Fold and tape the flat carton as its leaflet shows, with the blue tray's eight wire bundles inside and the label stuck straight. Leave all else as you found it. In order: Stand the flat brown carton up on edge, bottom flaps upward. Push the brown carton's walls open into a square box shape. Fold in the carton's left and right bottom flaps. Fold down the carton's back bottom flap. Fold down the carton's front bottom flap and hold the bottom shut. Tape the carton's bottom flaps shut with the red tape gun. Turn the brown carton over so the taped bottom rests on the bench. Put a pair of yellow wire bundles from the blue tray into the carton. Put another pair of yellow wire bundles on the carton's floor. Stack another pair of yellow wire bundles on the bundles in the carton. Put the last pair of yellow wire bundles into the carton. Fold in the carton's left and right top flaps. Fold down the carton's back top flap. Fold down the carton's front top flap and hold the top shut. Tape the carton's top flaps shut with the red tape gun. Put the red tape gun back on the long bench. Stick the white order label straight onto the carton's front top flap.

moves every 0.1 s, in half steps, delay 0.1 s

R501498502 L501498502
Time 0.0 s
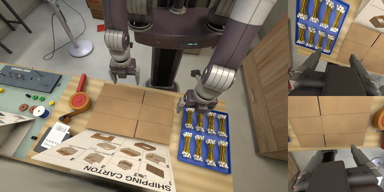C562 R477628334500600499400500507094e483509365 L546632299500600501400500506094e564524344

R501502502 L501502502
R501512502e500514500 L501512502e500514500
R501520502e501522502 L501520502e500522500
R501514502e501518502 L501514502e501518502
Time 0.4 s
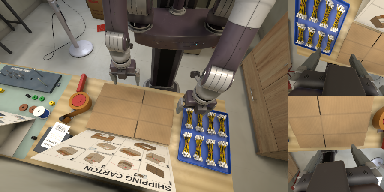C562 R477630334500600499400500507094e483510365 L546634299500600501400500506094e564525344

hold
hold
hold
hold
hold
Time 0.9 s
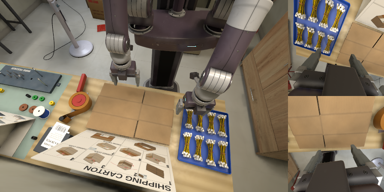C562 R477631334500600499400500507094e483512365 L546635299500600501400500506094e564527344

B499496497
B497484489
B494468479
B492457472
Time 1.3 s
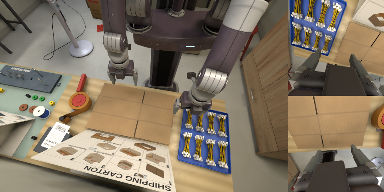C562 R472631336500600500400500509094e480512367 L540635300499600501400499509094e560527344

B491452469
B492456471
B494467478
B497484489
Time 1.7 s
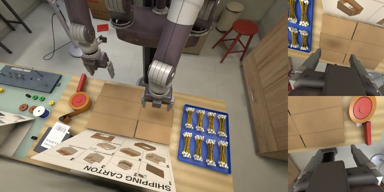C562 R443632349501600499402501518094e456512377 L508635307501600501402501517094e534527348

hold
hold
hold
hold
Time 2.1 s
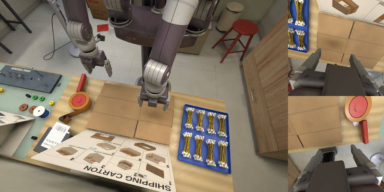C562 R443631350500600499402500519094e452512380 L507635307500600501402500518094e529527349

hold
hold
hold
hold
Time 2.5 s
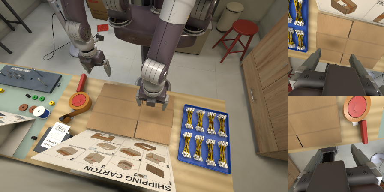C562 R441632350500600499402501519094e451512380 L506635307501600501402500518094e529527349

hold
R488500468485496506500 L483500468482506509497
R473502428468490512494 L463498434460514519492
R462496394454486520500 L447486404442520526500
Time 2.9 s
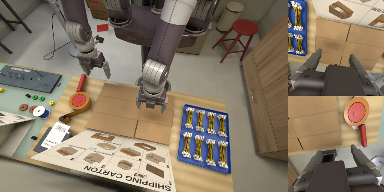C562 R440632345498600492401499517094e451513380 L503635302496600492402498522086e529527349

R457486376445484525491 L438470388430522530495
R464478399453488523500 L453462412441518525500
R474476430464492517500e495506487 L469460442455514517500
R480474445472494515500e495504487 L477460456462510513500
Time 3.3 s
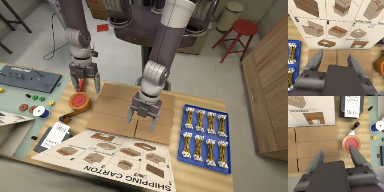C562 R431629322485590459401488510083e450516376 L492630282475585454408493538081e529528350

R482476449473494514500 L480462458465508512500
R483474443472490515495 L482460457463510511495
R487466425466474525500 L484448457450522504500
R500460414463454533496 L488444461440536493497
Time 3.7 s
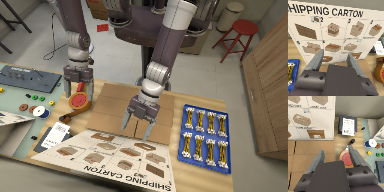C562 R427624310479577440403478506078e449517374 L488621272464566435412498547076e530530350

R528482438479434534500 L492470489450552479500
R552510470498422535496 L493506522464566462496
R562526494508416536500 L502530542470570452500
R560532507508414536496 L513544550476570450497
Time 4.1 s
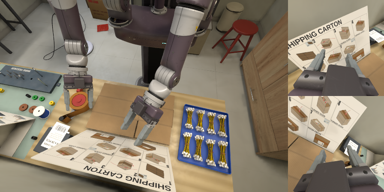C562 R433622298495567425420453463070e447522370 L486618271446553434442534574069e534532349

R553536519508414536500 L525552555477572449500
R549538528508414536497 L535556558477572449496
R543542538509414534500 L546558562478574450500
R534544547508414532496 L554558564482574453497
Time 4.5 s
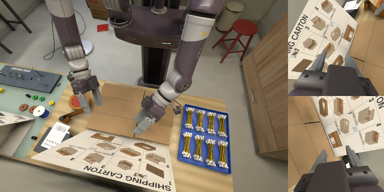C562 R444630302521574436474441424063e444525367 L491629283439566456505559581062e538533346

R522544554506414533500 L561558567483574455500
R513544559505416531496 L566558569484576457496
R504544563507414530500 L571556569485580458500
R494542566506414528496 L574552567486580460497
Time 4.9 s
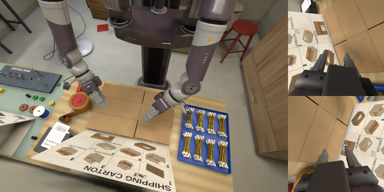C562 R448641313535584459540447425055e440529363 L504642298444581481565556551055e544534343

R485540565506414528500 L575550564488580461500
R477538564507418526500 L572544559490578464500
R475530552507430521500 L562534549492568472500
R479520536504448516500 L545522533494550480500
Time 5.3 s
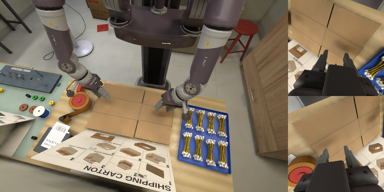C562 R445650326534593486586463464051e437533361 L519652312462593502593538498052e546535340

R486510521503470510500 L526512520498528488500
L510504506499508494497
L503500501499500498497
hold
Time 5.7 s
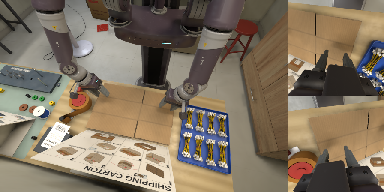C562 R442652329530595494593469481051e437535359 L524654315470595506593531481049e547535339

hold
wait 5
R502498504
L500498504
R502498504
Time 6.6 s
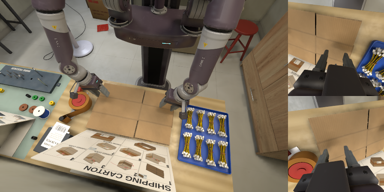C562 R442652330530595494593469480051e437535359 L524654315470595506593531481049e547535339

hold
L501498502
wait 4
R501522497 L500522500
R499546494 L499546498
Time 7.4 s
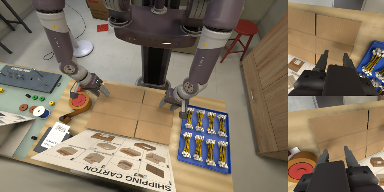C562 R442652330530595494593469480051e437535359 L524654315470595506593531481049e547535339

R499556489 L500554496
R497552490 L501550497
R500540496 L500538500
R501526502 L501526502
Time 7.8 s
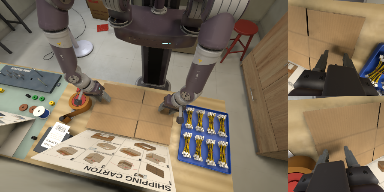C562 R442664327530595494593469480051e435545354 L524666314470595507593531481049e546545335

L502512504
R501508502
hold
L501504502502500499503
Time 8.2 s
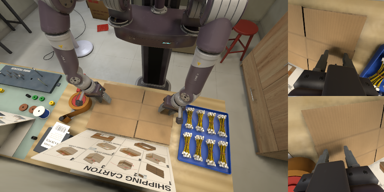C562 R442666327530595494593470481050e434547353 L524668314470595506593531481048e545547334

L501504502502500499503
L501504502500500500500
hold
hold
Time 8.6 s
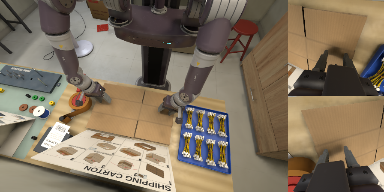C562 R442666327529595494593470481050e435547353 L524668314470595506593531481050e545547334

R503504510 L504502512
R505502518 L508502523
R508500536 L510502540
R512502552 L513502550
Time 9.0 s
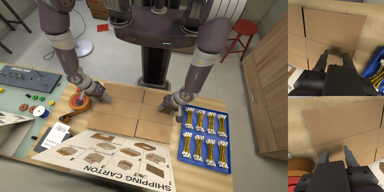C562 R442666329529595494593470481050e435546354 L524668317470595506593531480050e545547335

R512502552 L512500548
R512502544 L510502540
R507502526 L506502524
R504502512501500497500
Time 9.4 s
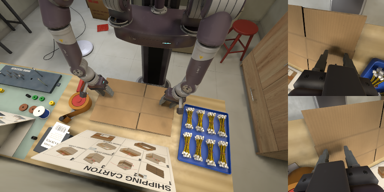C562 R444666338529595494593470481051e434544357 L526668325470595506593531480051e546546339

hold
hold
R481498508 L521490500
R461494512 L538482495
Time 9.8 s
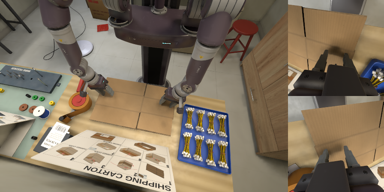C562 R444665339530595494593469481050e434544357 L526668326470595506593531480050e546545339

R455502513 L545492492
R463514511 L544510493
R484520504 L523520497
R504516500 L503520501
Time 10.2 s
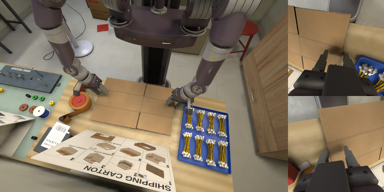C562 R435667341531595494593469481051e427546360 L535668324470595506593531481051e554545338

R513508500 L489512506
R515504499498500501497 L487502505
R513504500 L490500503
hold
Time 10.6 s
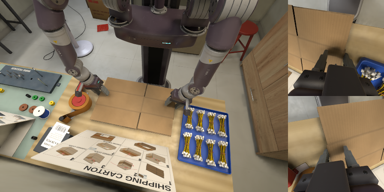C562 R436669341529595493593470480050e428547359 L533670324470595506593530481052e552547337

L498500501501500502497
hold
hold
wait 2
R508484498500498491500 L496480502501500506500
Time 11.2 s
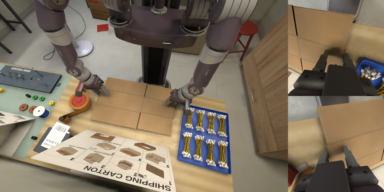C562 R436669341528596493594471480050e428547359 L534670324471595506593530481050e552547337

R508466498498500488500 L496462502501500511500
R508454502496500484500 L496452502502500512500
R509452504496500480500 L496450505504500516500
R510452502497500472500 L494450506507500526500
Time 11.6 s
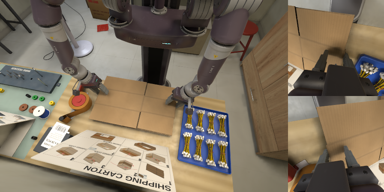C562 R437663340534594492592465481050e427543361 L534664324466594507592535481051e554542339

R513452500497500465497 L491452505509500534500
R516450501499502460500 L488450504513500536500
R519446501503504455500 L485446506518500538508
R514436497513504452494 L488436502527498538500
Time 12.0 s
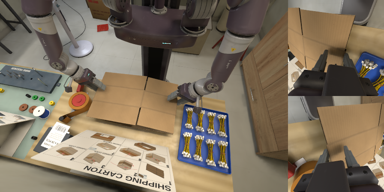C562 R437653340554584491582445482049e422541366 L533653324448585512583553484050e562538340

R508424498522506448490 L493422499539494538500
R508420498528510447500 L496416500547492538500
R509424500534512448497 L496416497551490536500
R511432499537514451500 L497422495554486533500
